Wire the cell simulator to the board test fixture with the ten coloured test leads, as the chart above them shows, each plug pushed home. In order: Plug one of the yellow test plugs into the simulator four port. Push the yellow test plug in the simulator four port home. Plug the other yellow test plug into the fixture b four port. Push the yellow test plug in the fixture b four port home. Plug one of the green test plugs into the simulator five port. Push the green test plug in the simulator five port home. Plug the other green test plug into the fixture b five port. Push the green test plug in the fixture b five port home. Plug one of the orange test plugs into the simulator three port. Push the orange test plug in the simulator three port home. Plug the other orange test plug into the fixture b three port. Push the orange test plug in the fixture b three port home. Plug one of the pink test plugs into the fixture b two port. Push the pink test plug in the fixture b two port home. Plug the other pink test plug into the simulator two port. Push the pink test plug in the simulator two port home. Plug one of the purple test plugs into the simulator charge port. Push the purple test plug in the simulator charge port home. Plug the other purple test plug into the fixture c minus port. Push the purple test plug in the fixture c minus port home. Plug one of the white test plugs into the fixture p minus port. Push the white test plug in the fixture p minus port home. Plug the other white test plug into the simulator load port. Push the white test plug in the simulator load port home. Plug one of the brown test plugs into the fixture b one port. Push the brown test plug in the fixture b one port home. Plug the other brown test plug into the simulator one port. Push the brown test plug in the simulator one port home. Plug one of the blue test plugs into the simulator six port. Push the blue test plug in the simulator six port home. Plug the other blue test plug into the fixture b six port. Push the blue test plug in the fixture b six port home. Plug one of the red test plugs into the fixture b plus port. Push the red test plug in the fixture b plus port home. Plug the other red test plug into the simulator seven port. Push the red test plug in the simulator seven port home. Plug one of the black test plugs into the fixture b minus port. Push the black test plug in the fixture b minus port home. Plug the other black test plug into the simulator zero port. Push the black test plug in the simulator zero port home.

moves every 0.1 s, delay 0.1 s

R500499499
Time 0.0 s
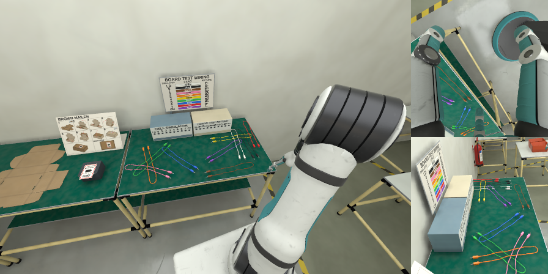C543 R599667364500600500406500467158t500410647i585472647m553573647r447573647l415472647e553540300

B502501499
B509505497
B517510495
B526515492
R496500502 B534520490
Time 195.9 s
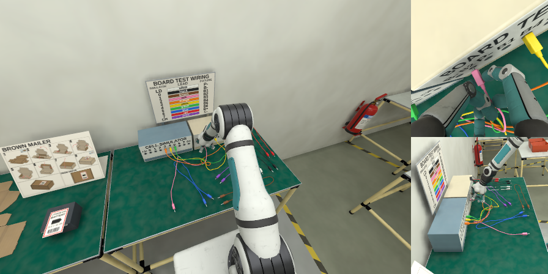C543 R494699449481584551530554422039t500528600i516499643m516522609r484522608l484498643e520574346

Ri501496503l499497503
Ri498498502l503498502
Ri498499502l503499501
Rl502499501
hold
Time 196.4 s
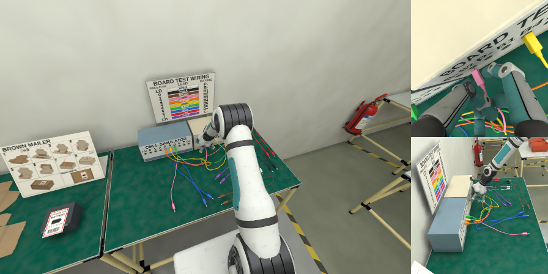C543 R494699449481584551530554421039t500528600i518495646m516522609r484522608l483495645e520574346

Rl500500501
hold
R501499499499500500500
R502500496498501500500
R503501493498502499500
R503501491498502499500
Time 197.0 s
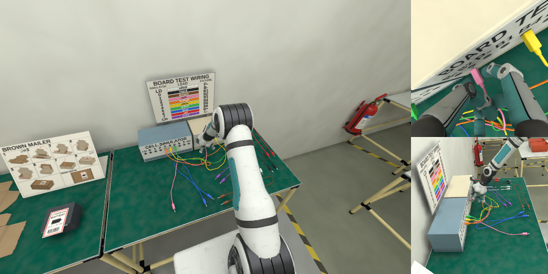C543 R495700447483585549530552420039t500528600i518495647m516522609r484522608l482495646e520574345

R503500492498502499500
R502500494
hold
hold
hold
Ri491502497l510503496
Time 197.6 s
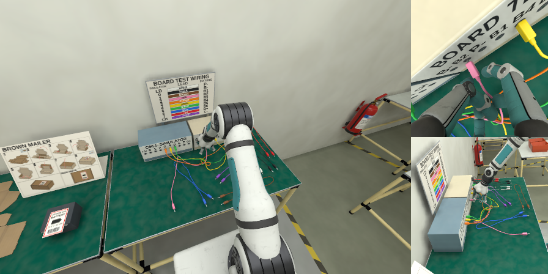C543 R495700445484587548529550418039t500528600i518495647m516522609r484522608l482495646e520573345

Ri487504493l513504493
Ri487504493l513504493
Ri488504492l512504492
Ri488503492l512503492
Ri488502492
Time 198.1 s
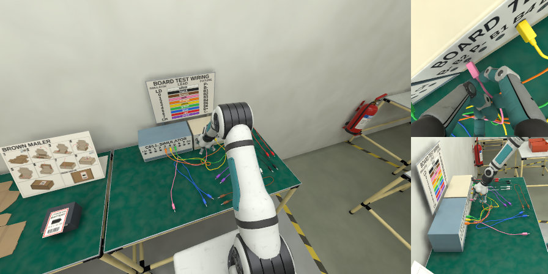C543 R495700445484586548529550418039t500528600i510498643m516522609r484522608l490498643e520573345

Rl512502492
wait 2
R500498501
R499498504
R498498507
R498498509
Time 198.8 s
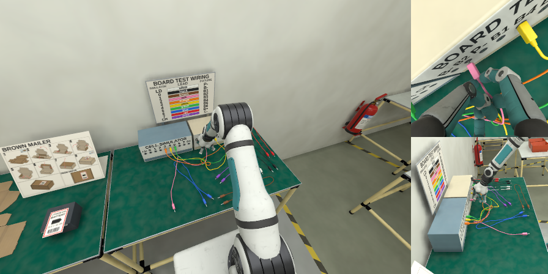C543 R495700446484587547529550418039t500528600i510500642m516522609r484522608l490500642e519574345

R498497510
R497497510
R497496509i488494494l512495494
R498495508i489493495l511493495
R498495508i489491496
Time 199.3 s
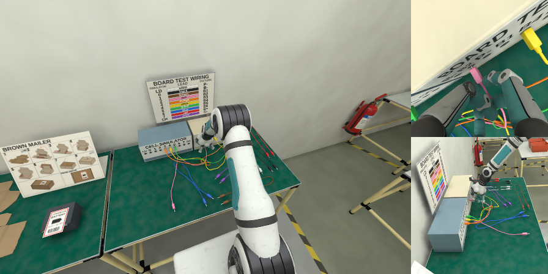C543 R494699449484587547529549418039t500528600i510507641m516522609r484522608l490506641e519576347

R499496507
R499496506
R499497507
R499499507
R499500506
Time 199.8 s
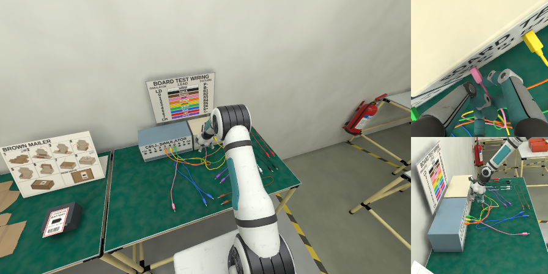C543 R494700450485587547529549418039t500528600i510507641m516522609r484522608l490506641e519576347

R500499502
R501499498
R502498495
R503498494
R502497496
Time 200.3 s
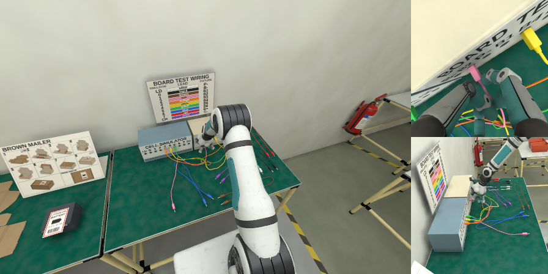C543 R494700447484587547529550418039t500528600i510501642m516522609r484522608l490501642e519574346

hold
hold
hold
R501498499i506498500l494498500
hold
Ri506498500
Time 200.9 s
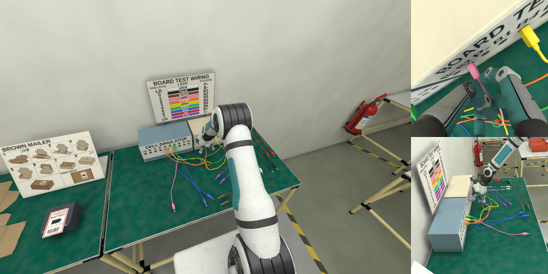C543 R495699447484586548529550418039t500528600i513498642m516522609r484522608l487498642e519574345

Ri506498500l494498500
Ri505497502l495497502
Ri502497503l498498503
Ri499499502l502499502
Ri498499502l502500502
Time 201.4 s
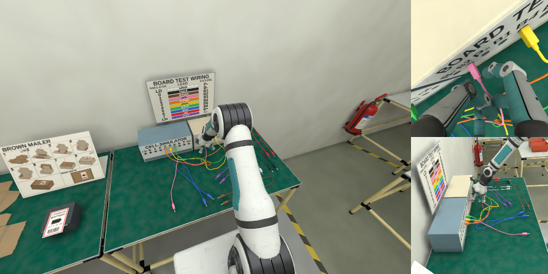C543 R495699447484586548529550418039t500528600i518495645m516522609r484522608l482495645e519574345

Ri499500502l501499502
hold
hold
R502497497
R502494495
R504489490
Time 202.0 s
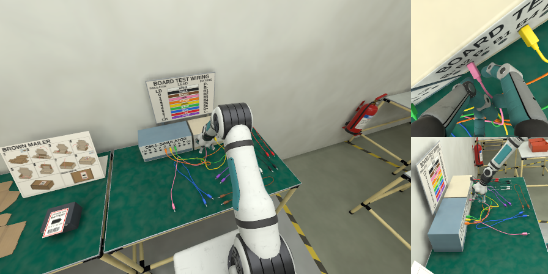C543 R495699446484587548529550418039t500528600i517495647m516522609r484522608l483494647e520573345

R504485484499499500500
R499485478498494498500
R491489474498486495500
R478499470496474491500
R466507467494464488500
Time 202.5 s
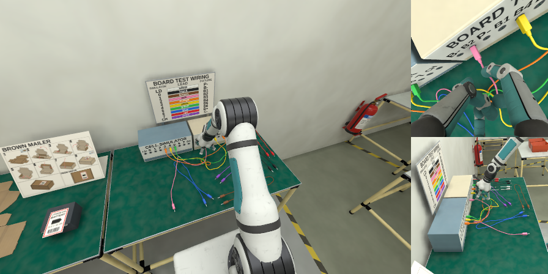C543 R494693437483588544539547421039t500528600i517495647m516522609r484522608l483494647e520565339

R461512463493456487500
R460513459493452488500
R463512457493451490500
R466510456493450491500
R469508455493450493500
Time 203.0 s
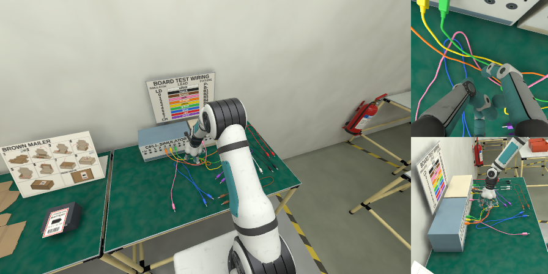C543 R474700416479596517593525474039t500528600i517495647m516522609r484522608l483494647e511566337

R472507454492450495500
R476505454491450496500
R479503454491450498500
R482501454490450500500
R485499454489451501500
